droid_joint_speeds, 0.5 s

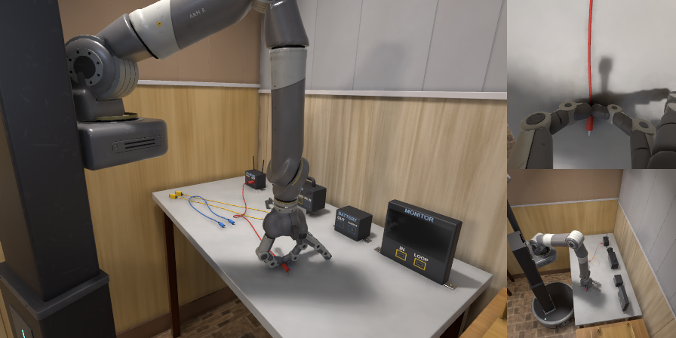R joints 56 58 2 120 69 7 -92, 324 -317 8, 11 5 -99, 81 -59 5, 0, tips 0 -12 159, 30 125 157, 0 9 161, -30 124 157. Torso joints 933. Base. Camera -277 -614 462, 80 53 -27, 56 -83 2

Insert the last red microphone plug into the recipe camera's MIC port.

[-0.09, -0.08, -0.09, 0.05, -0.06, 0.09, 0.05, 1.00, 0.000, 0.005, -0.005, 0.000, -0.022, 0.018, 0.000, -0.013, -0.007, 0.000, -0.023, 0.018, 0.000, 0.000, 0.000, 0.000]
